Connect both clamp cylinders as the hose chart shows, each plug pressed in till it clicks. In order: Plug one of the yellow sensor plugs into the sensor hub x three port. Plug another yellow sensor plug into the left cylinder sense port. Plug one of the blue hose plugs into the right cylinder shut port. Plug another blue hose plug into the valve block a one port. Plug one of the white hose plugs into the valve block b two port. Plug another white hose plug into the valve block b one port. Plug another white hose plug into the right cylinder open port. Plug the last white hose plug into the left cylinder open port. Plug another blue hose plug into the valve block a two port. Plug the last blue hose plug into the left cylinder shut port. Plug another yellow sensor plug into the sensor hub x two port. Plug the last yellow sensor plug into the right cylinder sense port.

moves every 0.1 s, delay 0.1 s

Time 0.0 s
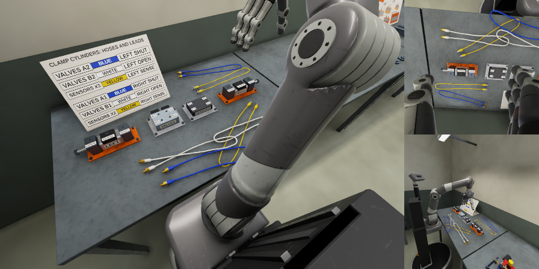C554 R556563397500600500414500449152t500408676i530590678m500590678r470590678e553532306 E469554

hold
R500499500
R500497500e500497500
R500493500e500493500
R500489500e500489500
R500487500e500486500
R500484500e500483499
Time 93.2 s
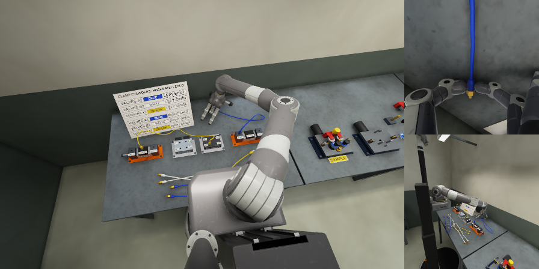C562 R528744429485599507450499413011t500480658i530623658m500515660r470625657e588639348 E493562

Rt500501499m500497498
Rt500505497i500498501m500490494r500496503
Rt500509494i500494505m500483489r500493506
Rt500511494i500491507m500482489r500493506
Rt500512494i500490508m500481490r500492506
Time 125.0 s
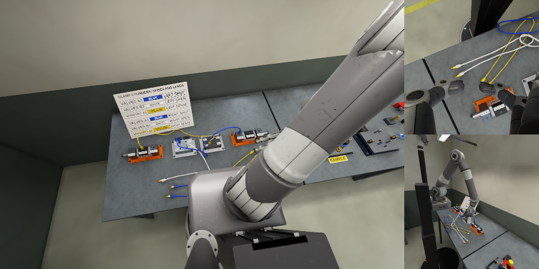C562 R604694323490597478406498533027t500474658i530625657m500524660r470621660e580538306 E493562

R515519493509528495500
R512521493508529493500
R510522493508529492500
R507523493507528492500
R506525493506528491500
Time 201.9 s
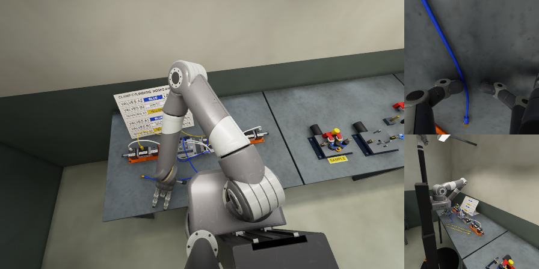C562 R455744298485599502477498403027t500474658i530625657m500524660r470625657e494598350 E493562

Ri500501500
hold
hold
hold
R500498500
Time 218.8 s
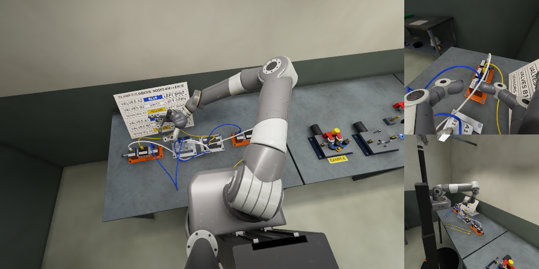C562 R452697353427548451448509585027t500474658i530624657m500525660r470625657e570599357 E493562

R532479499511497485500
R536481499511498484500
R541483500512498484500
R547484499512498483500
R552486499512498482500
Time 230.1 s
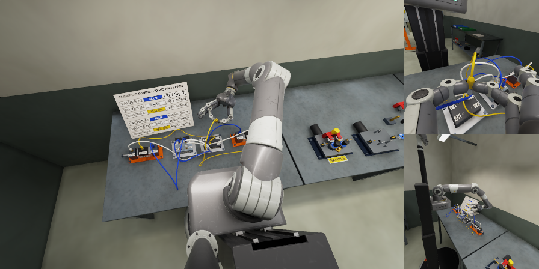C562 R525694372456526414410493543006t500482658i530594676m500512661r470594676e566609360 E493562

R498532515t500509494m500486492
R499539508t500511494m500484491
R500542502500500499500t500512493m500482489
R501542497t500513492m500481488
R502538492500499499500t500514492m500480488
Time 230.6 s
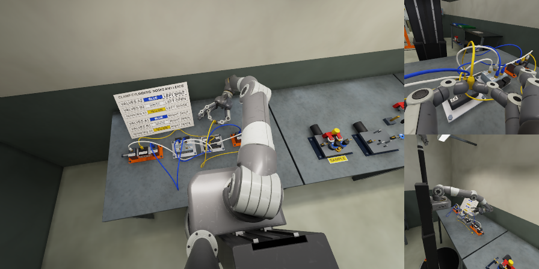C562 R524709379456525414410493543005t500483658i530594676m500511660r470595676e558634360 E493562

R503532487
R504523481500500499500
R504515478
R502508479
R497504482
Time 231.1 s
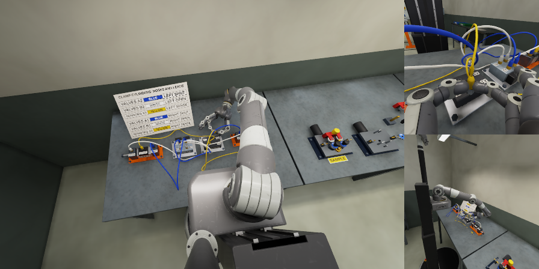C562 R526727371457525413410495543005t500483658i530594676m500512660r470595676e559642358 E493562

R494501488
R494500492500500499500
R497500497t500511493m500483490r500499501
Rt500508496i500498501m500487493r500497501
Rt500507497i500499501m500489495r500498501
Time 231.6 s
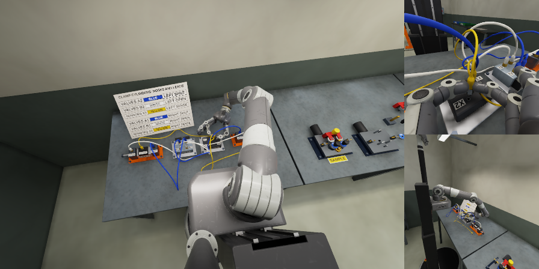C562 R523728365458526413410495543005t500483658i530594676m500512660r470595676e563637359 E493562

Rm500489494
Ri500501500r500501499
hold
hold
R501501501
R502503502
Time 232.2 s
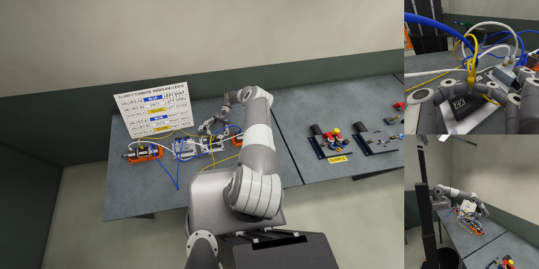C562 R523728365458526413410495543006t500483659i530594677m500512661r470593676e563637359 E493562

R502505501
R501505500
R500505500
R500505500501500501500
R500504501m500488494r500501500
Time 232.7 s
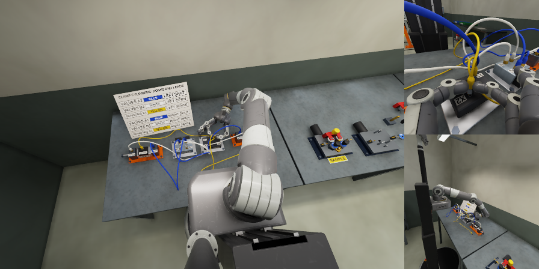C562 R524730365457526413410495543006t500483659i530594677m500512661r470594676e562640358 E493562

R501503502t500509495m500486492
R502503503t500510494m500484491
R502503504t500512493m500482489
R502504503t500513492m500480488
R501506502t500515491m500478486
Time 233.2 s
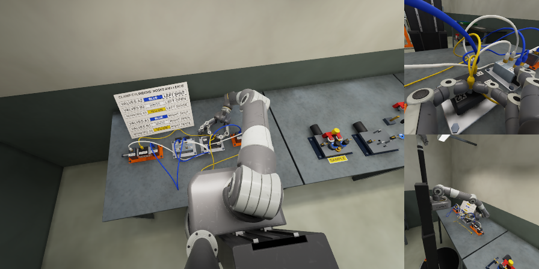C562 R524731366457526413410494543006t500482659i530594677m500512661r470595676e561642358 E493562

R501507502
R501509501
R501508501
R501509501
R501512501
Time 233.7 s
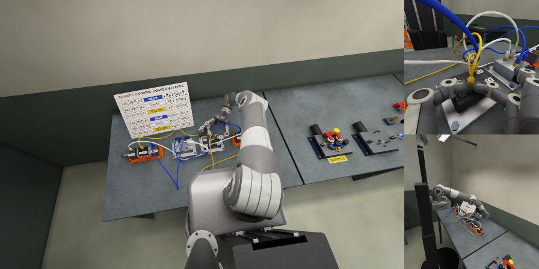C562 R524733367457525414410494543006t500482659i530594677m500512661r470595676e560645358 E493562

R500501501500500500500
hold
hold
hold
hold
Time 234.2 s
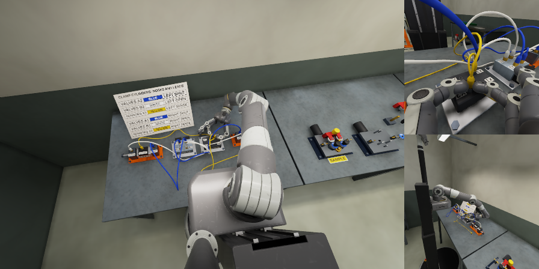C562 R524732367456525414410495544006t500482660i530594677m500512661r470595676e560644358 E493562

hold
R501500500501499500500
R501499500
hold
Rt500514491m500479487r500499500
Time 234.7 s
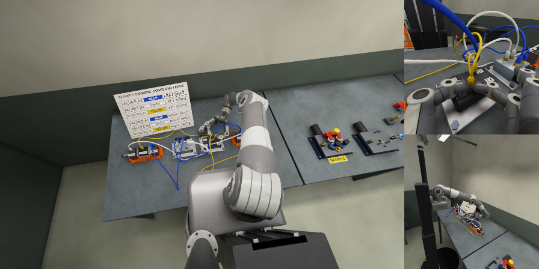C562 R525732366457526413410494543006t500482660i530594677m500512661r470595676e561644358 E493562

Rt500515491m500478486
Rt500516490m500477485
Rr500501500
Rt500515490i500501499
Rt500510493i500508496m500485490r500508496
Rt500500497i500519490m500500496r500517491
Rt500492500i500520488m500511499r500523487
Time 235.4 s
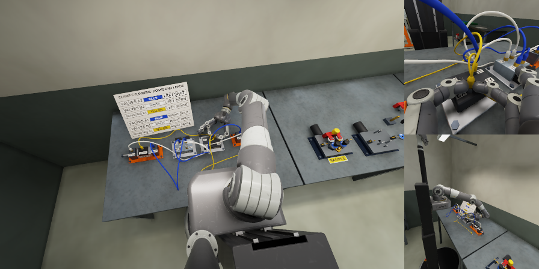C562 R525732366457526413410494543006t500482660i530599674m500512661r470598674e560644358 E493562

Rt500490500i500516489m500513499r500519487
Rt500491500i500513490m500513501r500514489
R500500501t500496499i500510492m500509500
R501499504m500506500r500505496
R503497509500500499500m500501500
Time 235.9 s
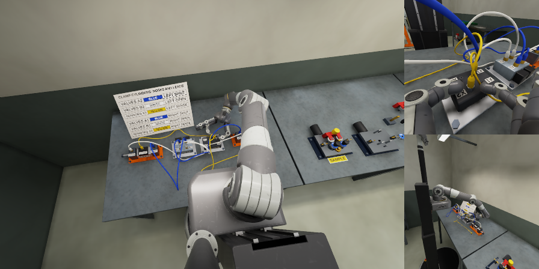C562 R525732367457526413410494543030t500473658i530623659m500527660r470623658e560644358 E493562

R505494517503500498500m500497500
R505490523506500497500
R504486522510500495500t500501500
R502482518513501493500
R501478515516501492500e522438505
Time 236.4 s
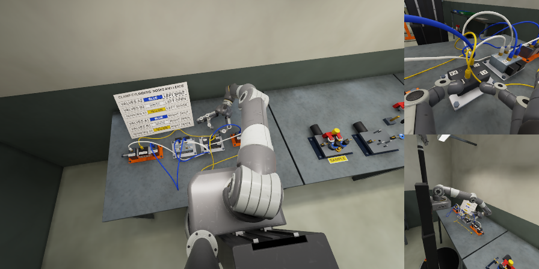C562 R527728376459536416410495542028t500473658i530624657m500525660r470625657e559639359 E493562

R500475511517501492500e525433500
R501472508518501492500
R502470506520501491500
R503470504520501490500
R505468503520501490500
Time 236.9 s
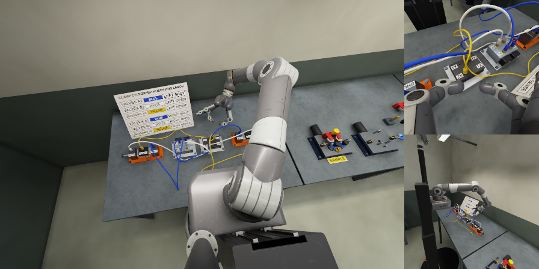C562 R528714382467570436410496543027t500474658i530624657m500525660r470625657e570603358 E493562

R507467502521501491500
R511465501521499491500
R514465500521498490500
R520467498522496490500
R526468494522494490500
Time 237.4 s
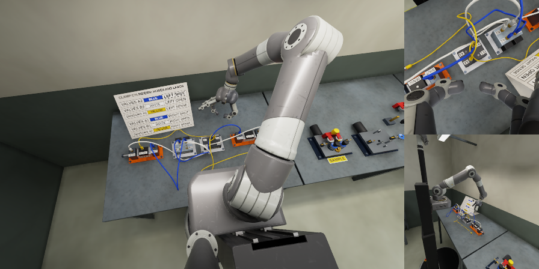C562 R534696384483594469409497541027t500474658i530624657m500525660r470625657e571565342 E493562

R535472488521492491500
R544478483519491493500
R550486478517491494500
R552493475514491495500
R551500474511492497500
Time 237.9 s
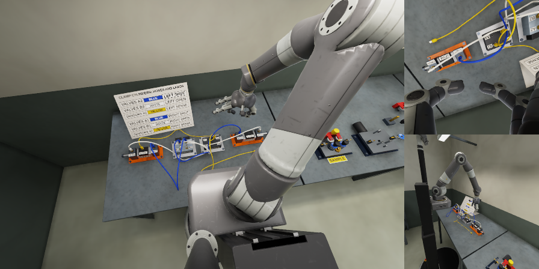C562 R557685375499600504403498525027t500474658i530624657m500525660r470625657e568538316 E493562

R550505473508493498500
R548510471505493499500
R545516470503493499500
R539525470501494499500
R531534471500496499500
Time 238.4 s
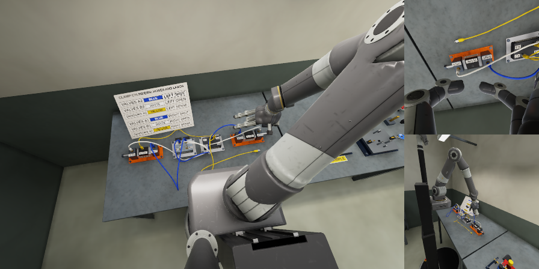C562 R583690360500599516401499511027t500474658i530624657m500525660r470625657e578535302 E493562

R520539475500498500500
R509539482
R502532489
R499523495
R499513498
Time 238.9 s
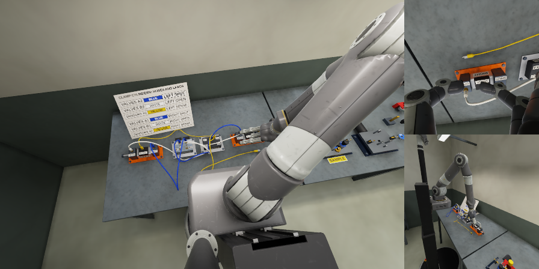C562 R590709349499599516400498508027t500474658i530624657m500524660r470625657e586545313 E493562

R499505499499500499500
R500500500
hold
hold
R500504502500499500500t500504500m500496500
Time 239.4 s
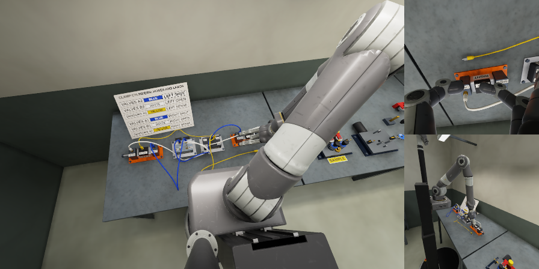C562 R590712349500599515400499508027t500474658i530624657m500524660r470625657e584547318 E493562

R501511504500498500500
R501520506500493500500m500496500
R502527508500486500500t500503500m500496500
R502529507500481500500t500503500m500496500
R502527505500480500500t500503500m500496501
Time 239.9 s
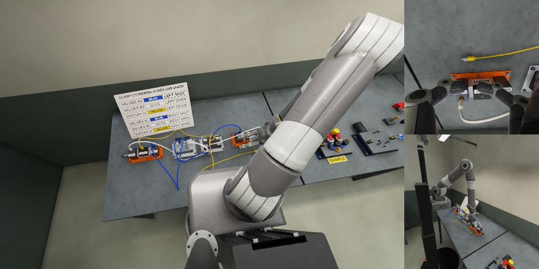C562 R591722352497599515400499492018t500478658i530624657m500519660r470625657e587555325 E493562

R501528504501483500500t500504500
R501532503501488500500t500501499m500498499r500499501
R500533502500493500500t500505497i500495504m500491495r500496503
R500529501t500501499i500499500m500497499r500499500
R501523500t500503499i500496503m500494498r500497503
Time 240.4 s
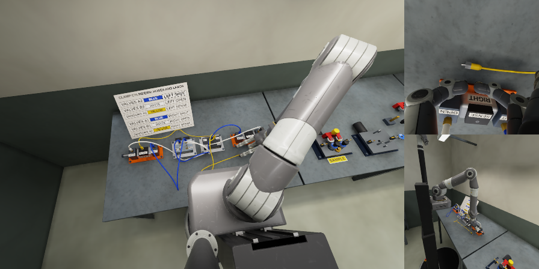C562 R591739353493599514405498468007t500482657i530622659m500512658r470622659e591571335 E493562

R500516500t500500502i500504497m500504503r500503497
R500510499t500500501i500503498
R501506499
R501503496r500503497
R501500492m500501500r500503497
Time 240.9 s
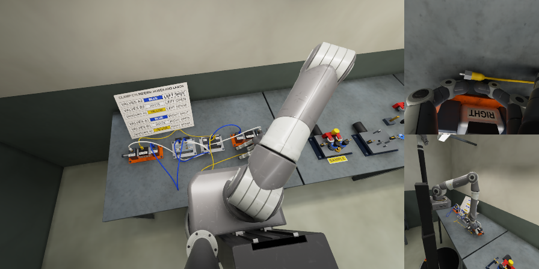C562 R591746353494599514405498468009t500483658i530624657m500515660r470620661e589579341 E493562

R502500487500502499500r500503497
R503500482
R504500478500502500500r500503497
R505500476500503500500r500503497
R504500475500503500500r500503497
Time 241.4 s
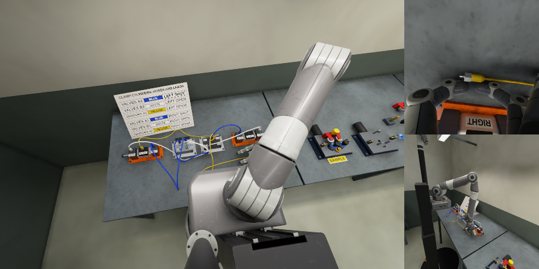C562 R593746344495599514404499472009t500483658i530624657m500515660r470617663e588579342 E493562

R504500477500502500500
R504500478500502500500r500505496
R503500480500502500500r500506495
R502500485500502500500r500505496
R501500490r500505496
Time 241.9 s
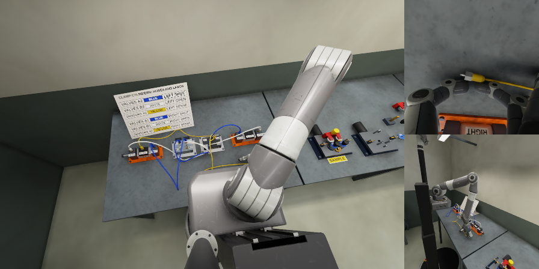C562 R595746332495599515403499476009t500483658i530624657m500515660r470618663e590581342 E493562

R501500494r500505496
Rr500505496
hold
hold
Rr500502498
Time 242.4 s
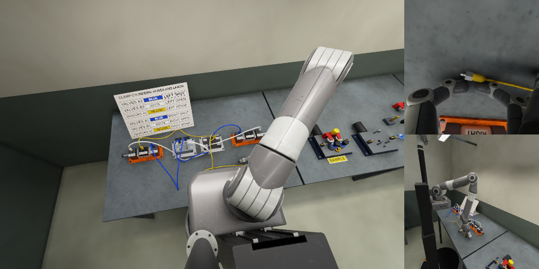C562 R595746330495599515403499476009t500483658i530624657m500515660r470623658e591582341 E493562

hold
Rt500499500m500501500
R500494500500501500500t500491500m500509500
R499485501500502500500
R499484500500510500500
R499489499500521500500
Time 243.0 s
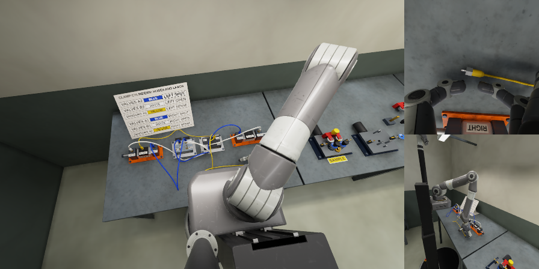C562 R595742330496599515402499480023t500476658i530624657m500523660r470623659e590578340 E493562

R499493499500527500500
R499494499500529500500
R500495498500529500500
R500496498500529500500e501495495
R500497499500529500500
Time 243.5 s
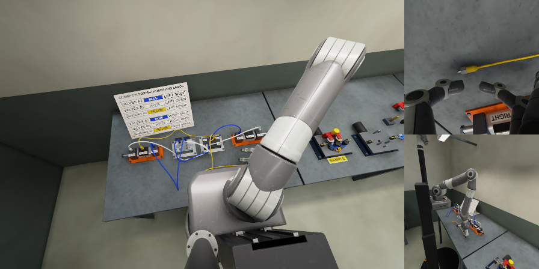C562 R595738330503599515404499526027t500474657i530624657m500524660r470623659e589573338 E493562

R500497498500529500500
R499497498500528500500
R499497497500528500500
R499497498500528500500
R500497498500528500500
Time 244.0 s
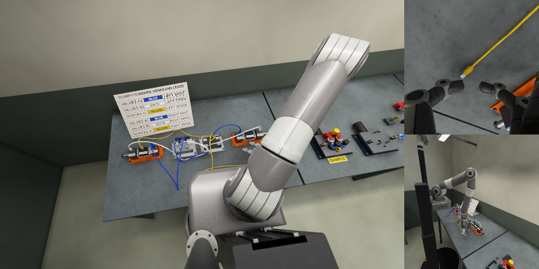C562 R595736328511599511433499574027t500474658i530624657m500524660r470623659e589570337 E493562

R500497497500529500500
R499498497500529500500
R499499497500526500500
R499499497500522500500
R499500496500517500500
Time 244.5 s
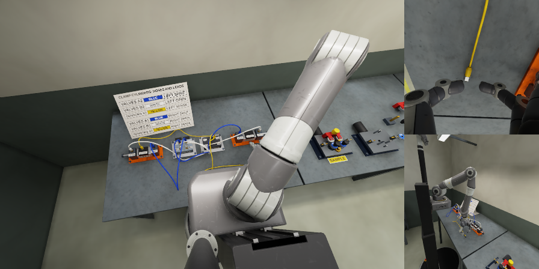C562 R595735327515599504481499598027t500474658i530624657m500524660r470623659e587569337 E493562

R499500496500511499500
R499501497500506500500
hold
R500500499500500500500
hold
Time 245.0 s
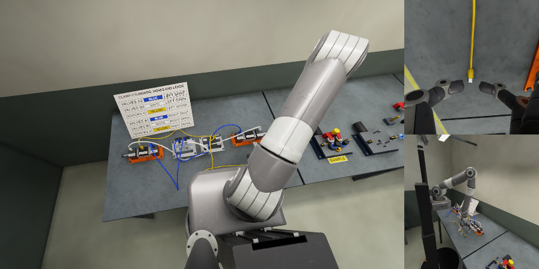C562 R594735325516599502501498600027t500474658i530624657m500524660r470623659e587569337 E493562

hold
R500506500
R500516500e508517505
R500520500e510521506
R500516500e507517505
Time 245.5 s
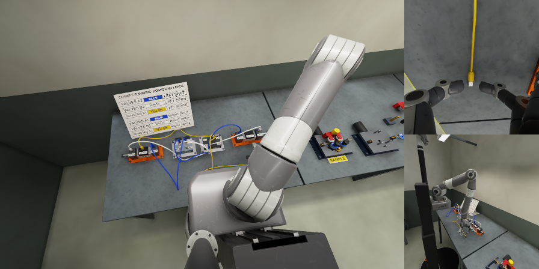C562 R594739325516599501500499600027t500474658i530624657m500524660r470623659e588572338 E493562

R500511499e505512504
R500509499e504510503
R500507500e503508502
R500505500e502506501
R500503500e502503501
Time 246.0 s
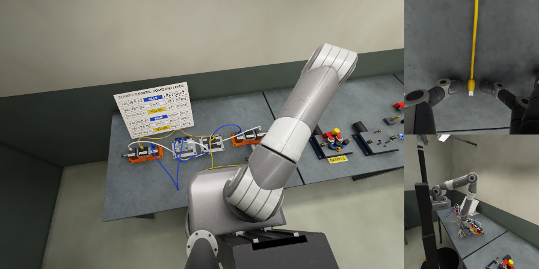C562 R594745325516599501500498600027t500474658i530624657m500524660r470623659e591580340 E493562

Re501502500
hold
hold
Rt500502501m500499500r500502498
Rt500506501m500495501
Rm500495500
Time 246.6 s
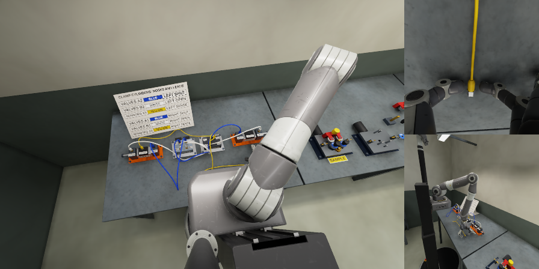C562 R594745325516599502500498600026t500475657i530624657m500524660r470623659e591580340 E493562

Rm500495500
Rt500503500m500495500
Rm500495500
Rt500502500m500495500
Rt500503500m500495500
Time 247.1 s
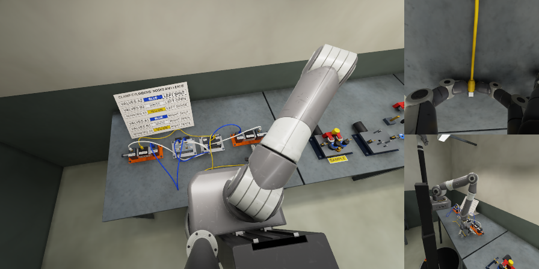C562 R594745325516599502500498600012t500481657i530624657m500516660r470622659e591580341 E493562

Rt500499500m500500501
Rt500503498i500497502m500493496r500501499
Rt500508495i500493506m500486491r500497502
Rt500511493i500493506m500481488r500493505
Rt500511494i500492506m500483490r500492506
Rt500512494i500492506m500483491r500495504
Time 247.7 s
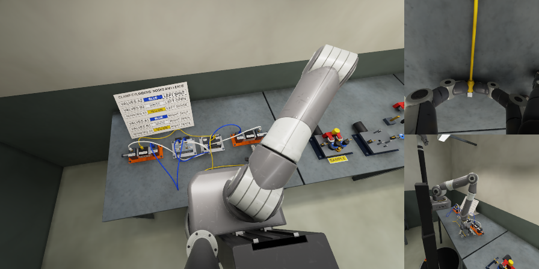C562 R594746325516599502500498600007t500482657i530622659m500512658r470615665e591580340 E493562

Ri500492506r500498501
Rt500512494i500492506m500482491r500499500
Rm500482490
hold
R500494498i500492506r500501499
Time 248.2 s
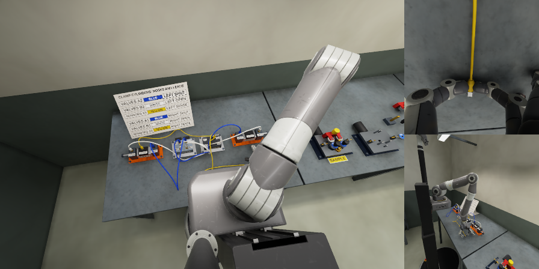C562 R594745325516599503500497600006t500483657i530619662m500512659r470607671e592580340 E493562

R499483499
R499467502i500492505
R498451506499500501500i500492505
R497444509499499504500i500492505
R496446512499498508500i500492505
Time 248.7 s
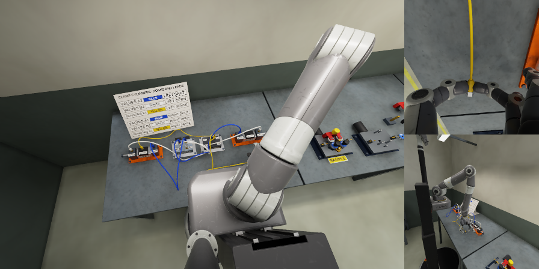C562 R594731326515599502500498600006t500483657i530608669m500512659r470602674e585565335 E493562

R496448514499497512500i500492504
R496448517498496516500i500493503
R496450519498496519500i500494503e502469453
R496455521498496520500
R494460524498495522500
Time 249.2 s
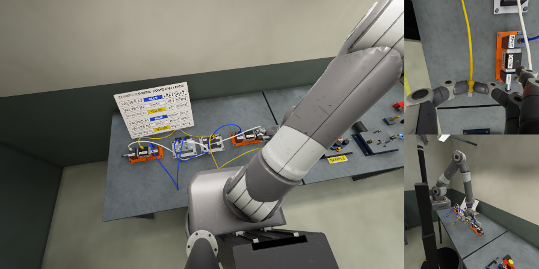C562 R591703334492600501495499600006t500483657i530597675m500512659r470602674e578539311 E493562

R493466527497494525500e528507484
R493471530496494527500e543520491
R493480532495494529500e549535505
R491489535495494531500e547548520
R490499535494494530500e538557535
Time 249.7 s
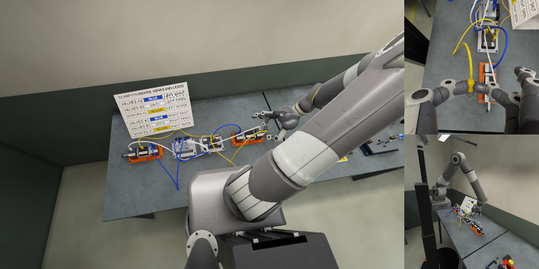C562 R585684351445583490482500598006t500483657i530595676m500512659r470602674e593545304 E493562

R490506533494494528500e525562546
R490513530494495526500e517566548
R490518527493495524500e512570544
R491523524494496521500e510572535
R492527521495497518500
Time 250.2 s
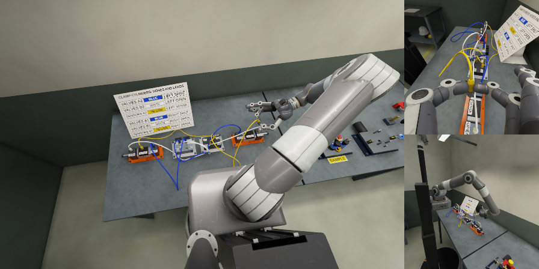C562 R580687365417550476472500596006t500483657i530595676m500512659r470602674e606578326 E493562

R493530519495497515500
R494540517496498511500
R495548513498499506500
R497547502499500503500
R500541492
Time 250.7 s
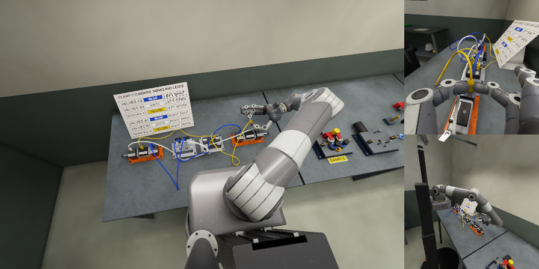C562 R577708375409527468466500594006t500483657i530595676m500512659r470602674e608616336 E493562

R502530489t500513494m500480489
R502520492
R500510497
hold
R500500500
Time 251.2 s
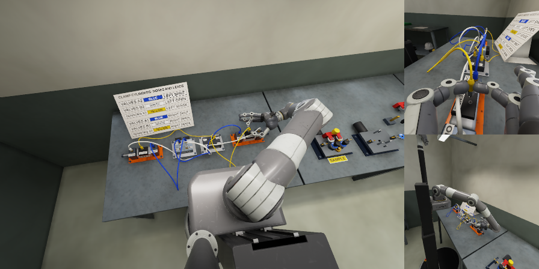C562 R577720372409526468467500594005t500483658i530595676m500512660r470602674e607629335 E493562

hold
hold
R501502500
R503504501
R503505501
R503505501501500500500
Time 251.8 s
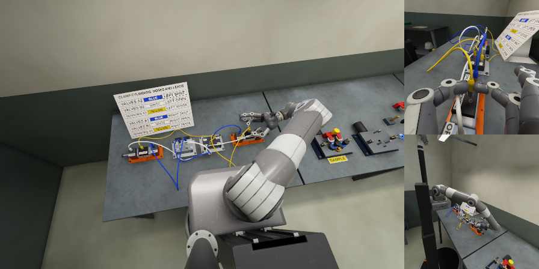C562 R578720372409526468467500594005t500483658i530595676m500512660r470602674e607630335 E493562

R502505500
R501505500
R500505500
R500505500
R501504501
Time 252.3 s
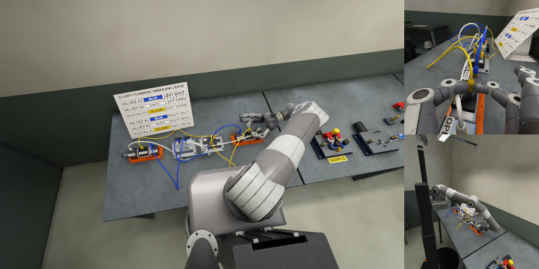C562 R579723372409527468467500594005t500483658i530595676m500512660r470602674e607634335 E493562

R503503500
R503503500
R503504501
R503505500
R502507499
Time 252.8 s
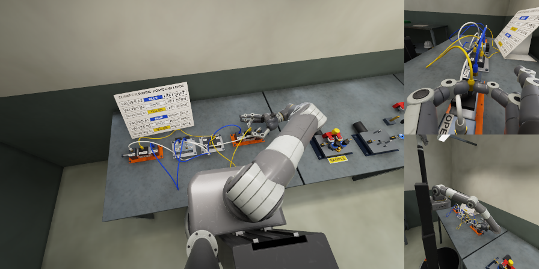C562 R579724373409527469467500595005t500483658i530595676m500512660r470602674e606636335 E493562

R502508499
R501510499
R501510500t500513492m500479487
R501510499
R501512499
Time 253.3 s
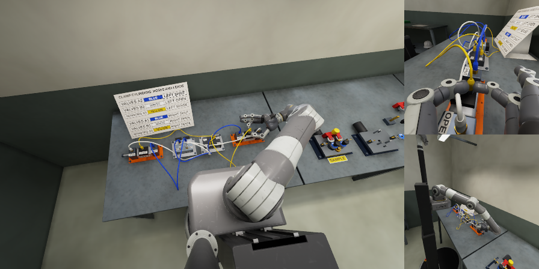C562 R580726374409526469468500595005t500483658i530595676m500512660r470602674e606638336 E493562

R501501502500500500500
R501501500
hold
hold
R501502500
